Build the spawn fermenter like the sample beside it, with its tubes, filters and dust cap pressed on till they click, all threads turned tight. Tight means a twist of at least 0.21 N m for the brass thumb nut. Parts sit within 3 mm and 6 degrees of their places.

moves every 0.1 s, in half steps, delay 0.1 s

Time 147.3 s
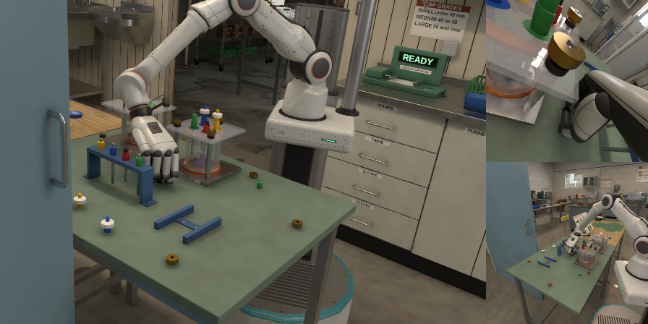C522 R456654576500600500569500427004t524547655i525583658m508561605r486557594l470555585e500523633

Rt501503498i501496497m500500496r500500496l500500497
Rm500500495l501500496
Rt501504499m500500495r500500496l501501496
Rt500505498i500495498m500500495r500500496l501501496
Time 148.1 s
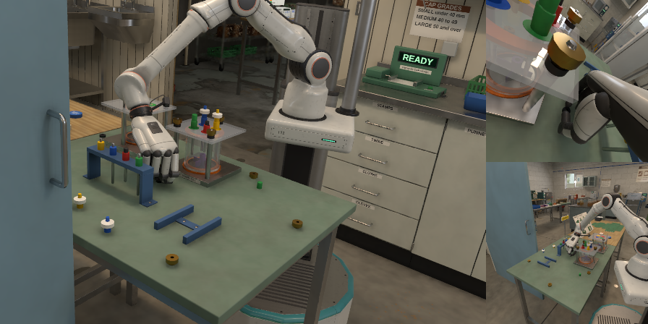C522 R456654576500600500569500427004t524546654i526582657m509562595r486558585l470557577e500523633

R501474501m500501496r500501496l500501497
R501452501
R503432503t501505498m500502498r499502498l500501498
R500416506
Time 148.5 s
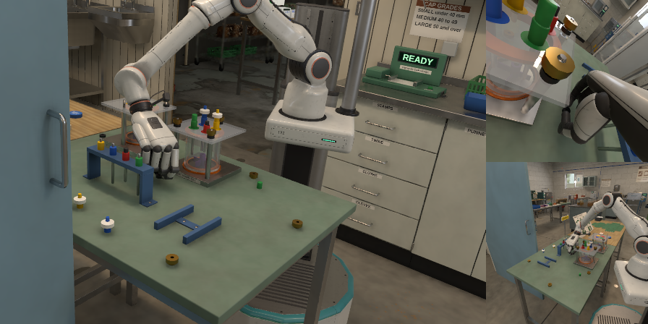C522 R456647576499600500569500427005t524546654i526582657m509563590r486558581l470558573e503518634

R492404515500502500500
R482404530501504499500r500502499l500501500
R468416548501508499500
R458432563501508499500
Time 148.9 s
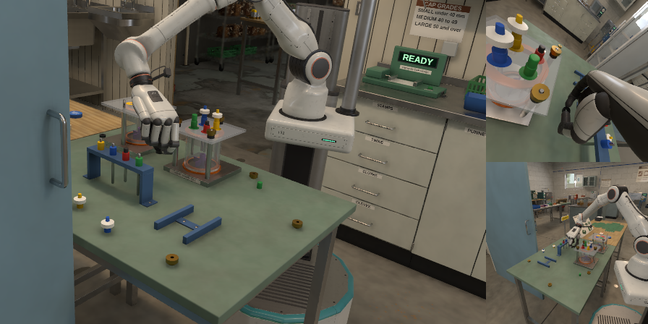C522 R453628580499600500567501426005t524546655i526582657m509564589r486561580l469559572e508510641

R450446576501510499500
R447460581501510499500
R442466585501510499500
R442466585501512499500
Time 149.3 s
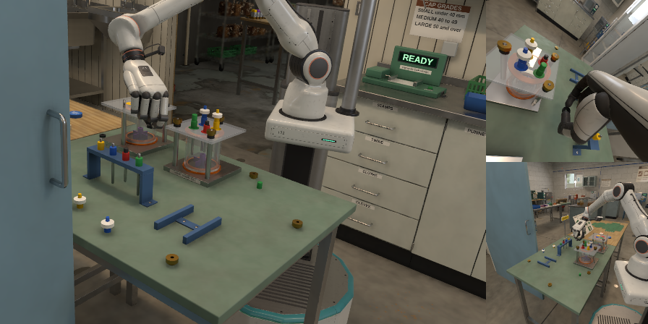C522 R442617596499600500562500421005t524546655i526582657m509564589r486561579l469560572e506508649

R442466585501512499500
R444466584503510500500
R444466584503510500500
R445466583503510500500
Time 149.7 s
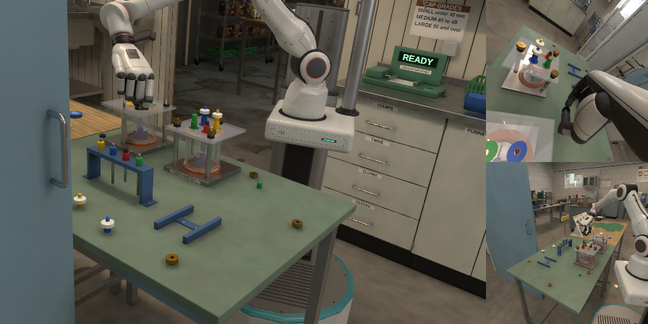C522 R429610614500600500555500416005t524546655i526582657m509564589r486561579l469560572e502511657

R444468584503512500500
R450484573501510501500
R468518551501506501500
R485538525
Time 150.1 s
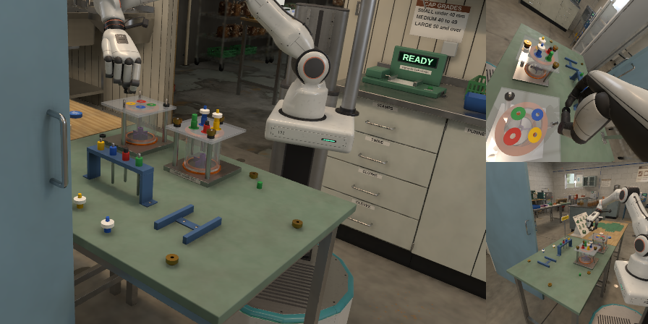C522 R417605631500600500548500412005t524546655i526582657m509564589r486561579l469560572e497516663

R495526507
R500506503501500501500
hold
hold
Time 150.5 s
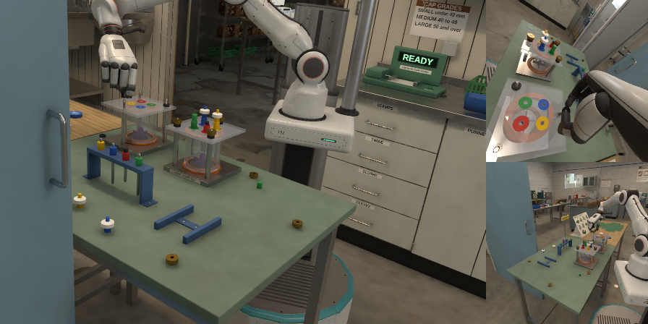C522 R416610633500600501548500412005t524546655i526582657m509564589r486561579l469560572e496518664

R501498499
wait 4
R501500499
R503502497503502497500
R503504497
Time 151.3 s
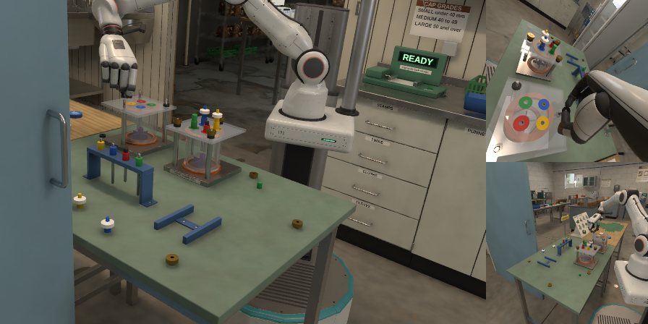C522 R416610633500600501547501412005t524546655i526582657m509564589r486561579l469560572e495518663

R501506499
R500504500
R503502500
R503502500
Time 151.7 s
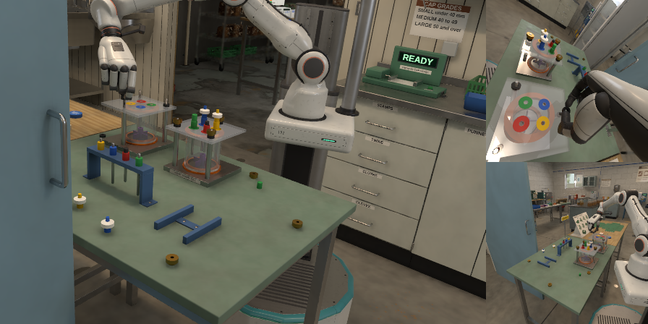C522 R416611632501600502547501412005t524546655i526582657m509564589r486561579l469560572e495519663

R503502500
hold
R503502500501500499500
R503504500
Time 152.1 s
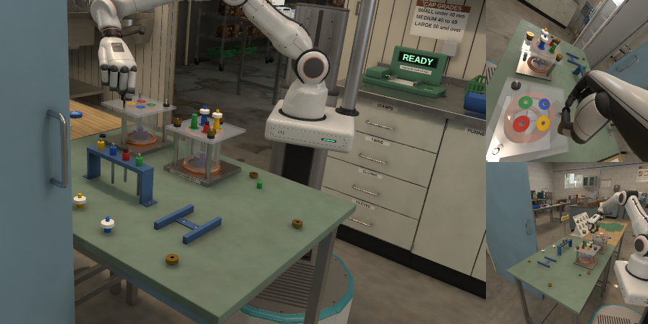C522 R416612632501600502547501412005t524546655i526582657m509564589r486561579l469560572e495519663

R503498500500500500500
R503498500
hold
hold
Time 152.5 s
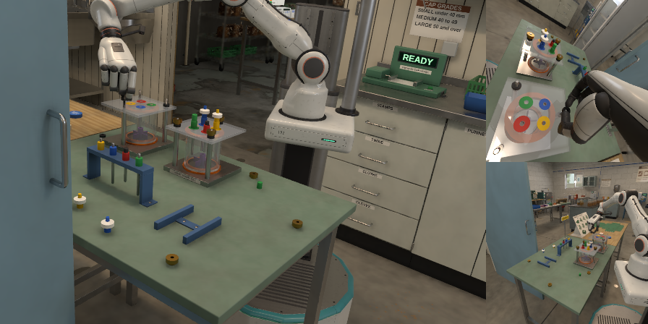C522 R416612633501600502547502412005t524546655i526582657m509564589r486561579l469560572e495519663

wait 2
R501498499
R501490499
R501484499
hold
R503494500
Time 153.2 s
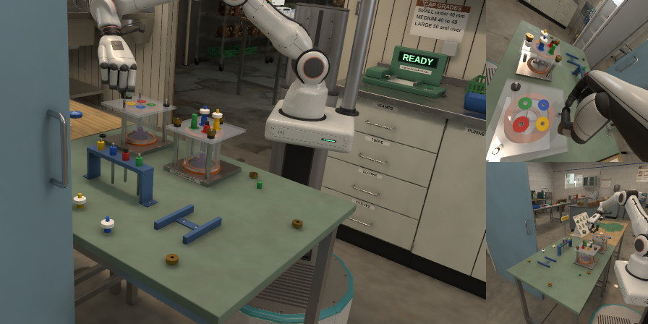C522 R416610632501600502547502412005t524546655i526582657m509564589r486561579l469560572e495519663

hold
R501498501
hold
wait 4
R503500500500500497500
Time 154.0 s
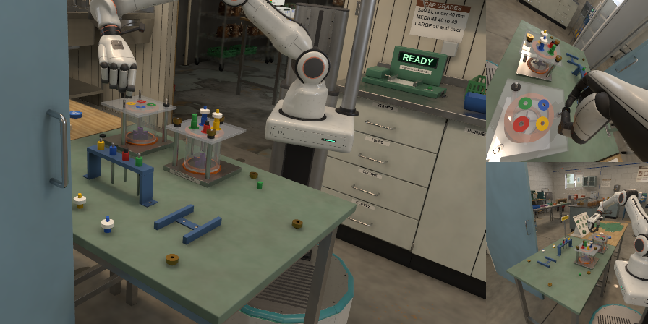C522 R416610633501600502547501412005t524546655i526582657m509564589r486561579l469560572e495519663

R503502503502500496500
R503504503
R501506501
R503506500
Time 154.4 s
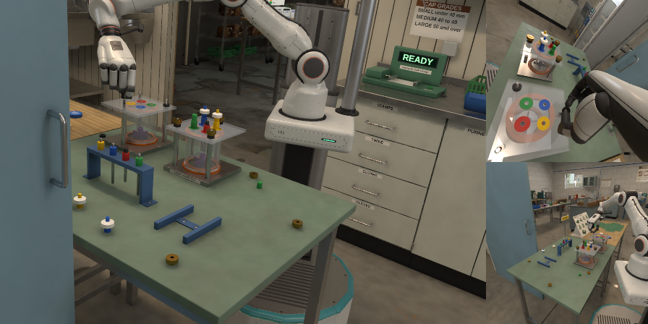C522 R416611633503600503547501412005t524546655i526582657m509564589r486561579l469560572e494520663

hold
R501500499
R501500499
R503502500
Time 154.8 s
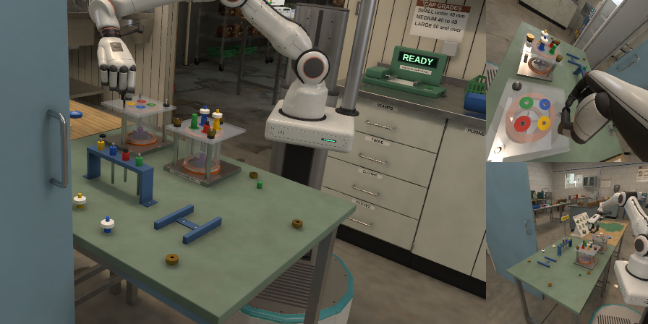C522 R416612633503600503547501412005t524546655i526582657m509564589r486561579l469560572e494520663

R503502500
R501504501
R501506501
R503508500
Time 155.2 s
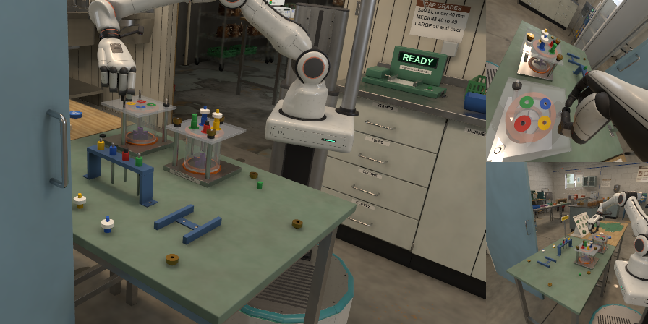C522 R416613633503600503547501412005t524546655i526582657m509564589r486561579l469560572e494520663

R501508499
R501508499
R503508500
R503508500
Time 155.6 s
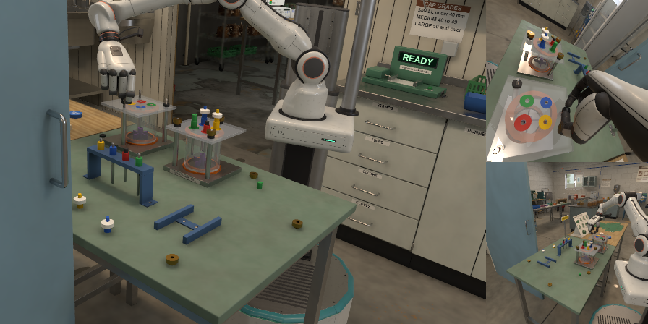C522 R416615633504600503547501412005t524546655i526582657m509564589r486561579l469560572e493521663

R501508501
R501508501
R503508500
R501506499
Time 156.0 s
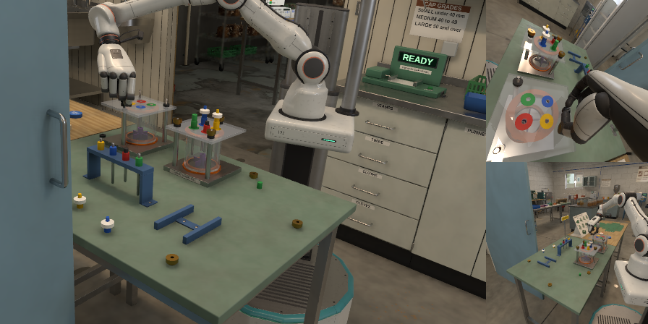C522 R416617633503600503547501412005t524546655i526582657m509564589r486561579l469560572e493522663

R501504499
R503502500
R503502500
hold
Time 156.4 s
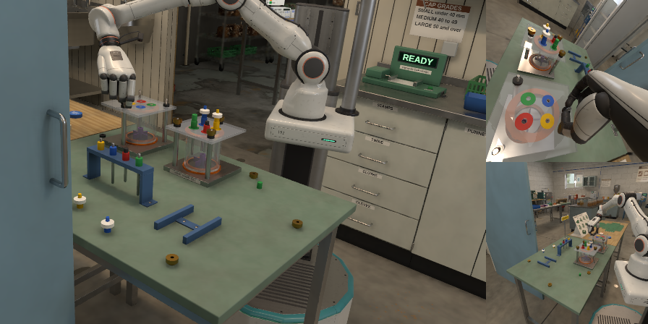C522 R416618633503600503547501412005t524546655i526582657m509564589r486561579l469560572e492522663

R503502500
hold
R503498500
hold
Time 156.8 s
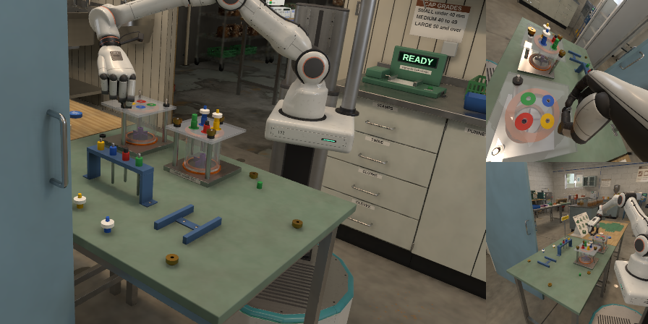C522 R416618633503600503547501412005t524546654i526582657m509564589r486561579l469560572e492522663

hold
hold
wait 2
Rt500504498i501496498
R501496499t500502499i500499499
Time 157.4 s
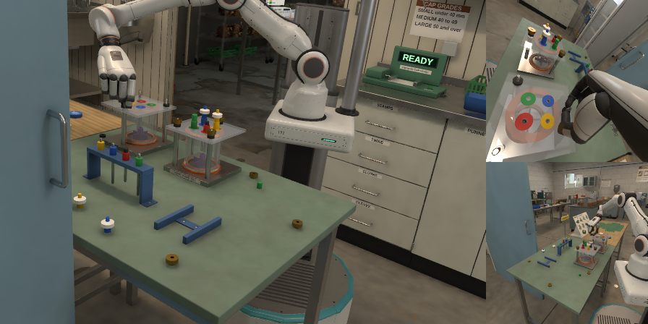C522 R416618633503600503547501412005t524546654i526582657m509564589r486561579l469560572e492522663

Rt500499500i500501500
R501496501
R501496501t500497500i500502500
Rt500494500i499508500m500499505r500499502l500499502
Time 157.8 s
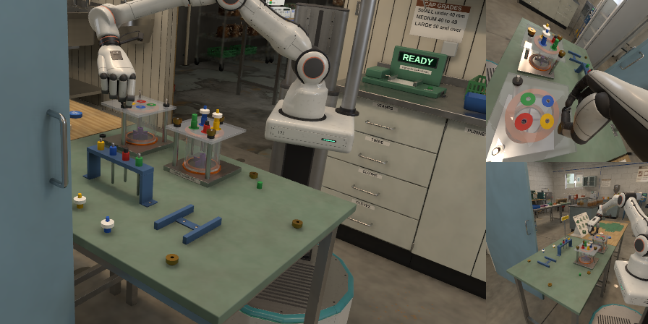C522 R416618633503600503547501412007t524545654i526583657m509564589r486561579l469560572e492522663

Rt500494500i499509500m500499508r500500505l501497507
Rt500497500i499507500m500500508r500498506l501498505
Rm500500508r500495506l501498507
R503494500t500501500m500499507r500496506l500500504
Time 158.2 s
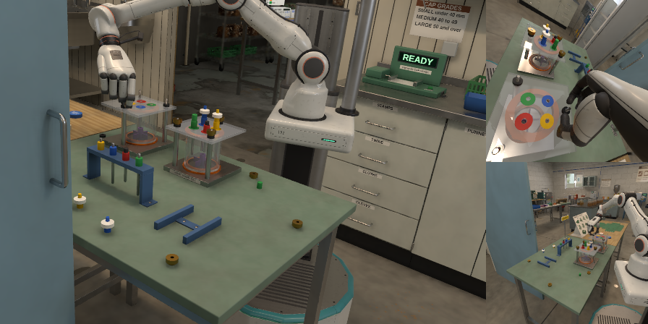C522 R416618633503600503547501412016t524540654i525592657m509563599r486558586l469557579e492522663

R503476500t500499500i500501499m500499506r500498505l500500504
R501456501t500499500m500500503l500500502
R494440508500508500500i500501500m500500502r500500503l501500502
R484438518500518500500l501499501
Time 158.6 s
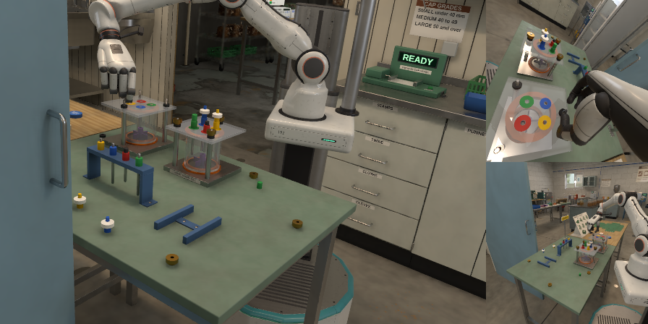C522 R415609633503600503545501411017t524540654i525593656m509562605r486556592l469557583e494520664

R475456526500526500500r500501502l501499501
R469478531499532501500
R467494535500536503500l500499501
R467500535500536503500
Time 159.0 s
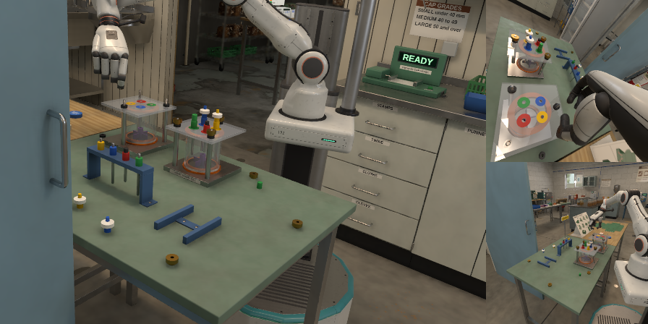C522 R408604640504600502523501403017t524539654i525594657m509562605r486557593l470556584e495518668

R466502534498536504500
R466504534498536504500
R469506534500536506500
R469512534500536506500
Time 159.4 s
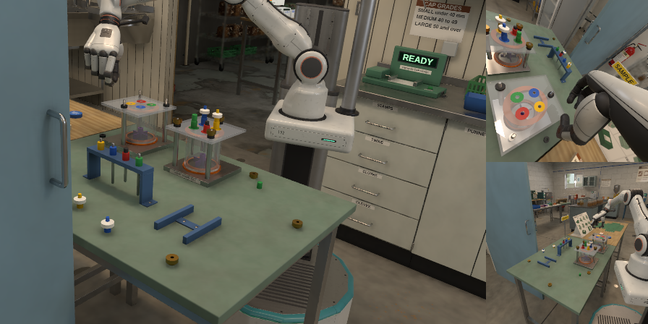C522 R401605647503600501496501400017t524539654i525594657m509562605r486557594l469555585e496517672

R467520533500536506500
R467532533498534504500
R470554530500532503500
R475576526501528504500
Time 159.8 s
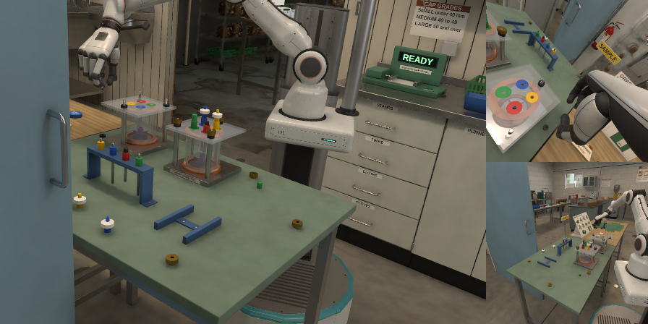C522 R393612654502600500470500404017t524539654i525594657m509562605r486557594l469555585e496518676

R485592516501518504500
R495600507
R501604501
R501602499
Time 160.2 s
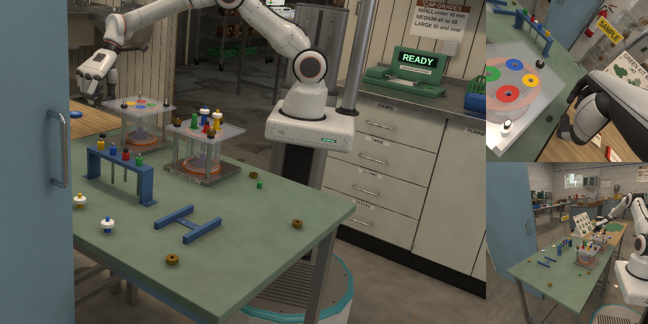C522 R391630657502600500463500407017t524539654i525594657m509562605r486557594l469555585e493523677

R501588499
R503568497
R504538499
hold
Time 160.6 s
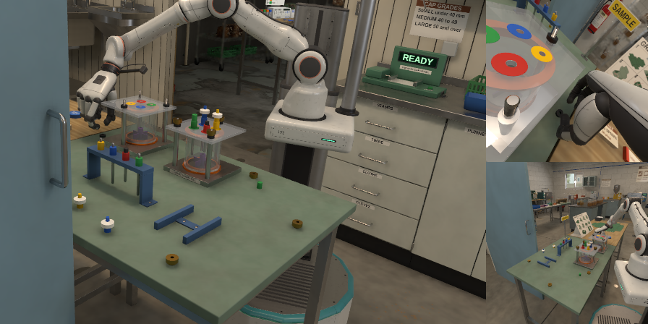C522 R391648656501600500463500407017t524539654i525594657m509562605r486557594l469555585e487532677

R503498500
hold
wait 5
R501500499
hold
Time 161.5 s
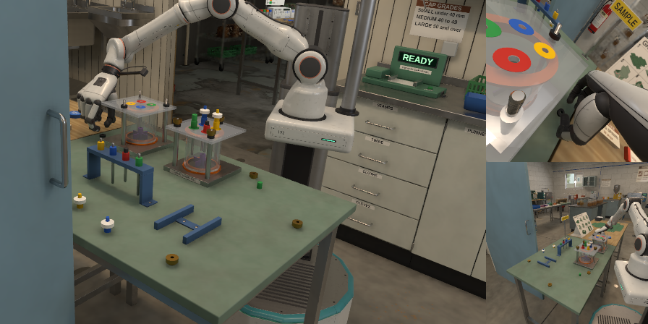C522 R391648657500600500463500407017t524539654i525594657m509562605r486557594l469555585e488531677

hold
R501498499
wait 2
R500502500497500494500
R500506500493502487500
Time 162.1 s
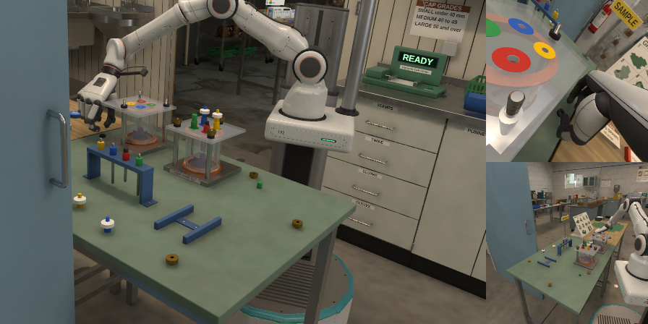C522 R391648656501600500463500407017t524539654i525594657m509562605r486557594l469555585e488531677

R500510500493502487500
R500508500496500490500
R501508499499500493500
R501508499497500494500
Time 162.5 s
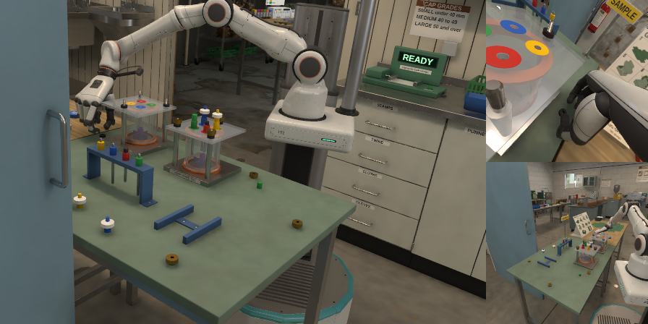C522 R391651656510599496462501407017t524539654i525594657m509562605r486557594l469555585e484539679

R501508499496500493500
R500508500496500490500
R500508500
R503508500
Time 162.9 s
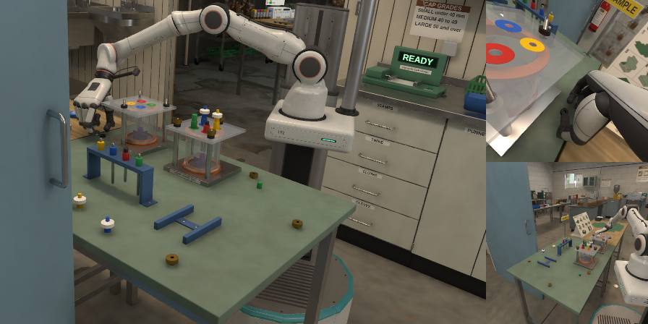C522 R392653656516598494462500407017t524539654i525594657m509562605r486557594l469555585e482546679

R504508499
R503508497
hold
hold
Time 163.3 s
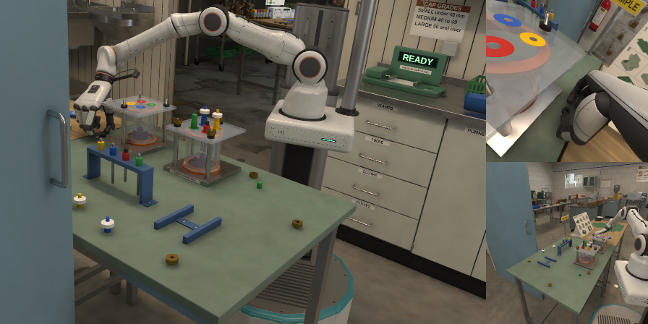C522 R392654656516599494462500407017t524539654i525594657m509562605r486557594l469555585e482546679

hold
R503498500t500505500i500495500
hold
Ri500495500
Rt500502500i500495500
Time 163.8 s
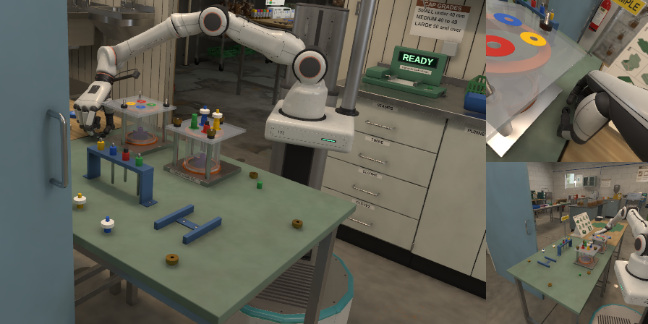C522 R392654656516599494462500407011t524543654i525590657m509562605r486557594l469555585e482546679

Ri500495500
Rt500502500i501495500
Rt500503500i501494499
Rt500504500i501494499
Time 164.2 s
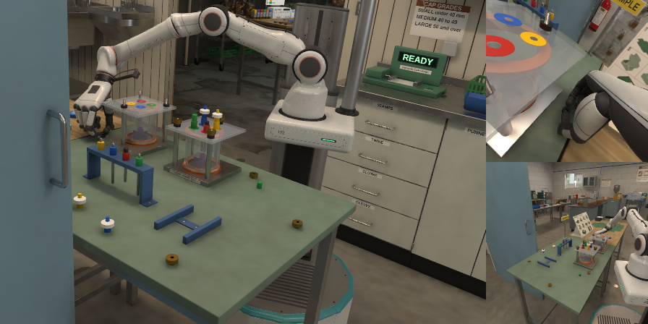C522 R392654656516599494462500407006t524546654i525585657m509562605r486557594l469555585e482546679

Rt500499500i500499500
Rt501501499i500498499m500500499r500500499l501501499
Rt501504498i500497498m500499495r500500496l501501496
Rt500503498
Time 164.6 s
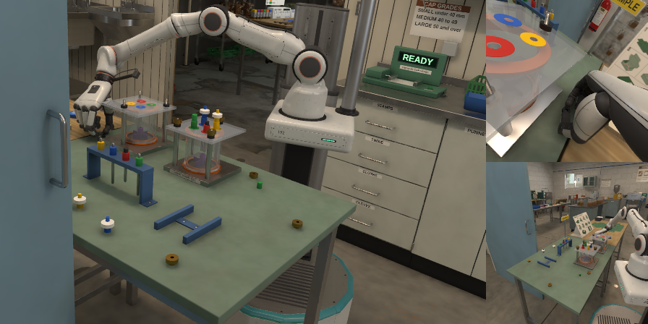C522 R392654656516599494462500407005t524546655i526582657m509562605r486557593l470555584e482546679

Rt501505498i501496498m500500495r500500496l501501496
Rm500500495r500500496l501501496
Rr500500496
Rm500500496r500501496l500501497
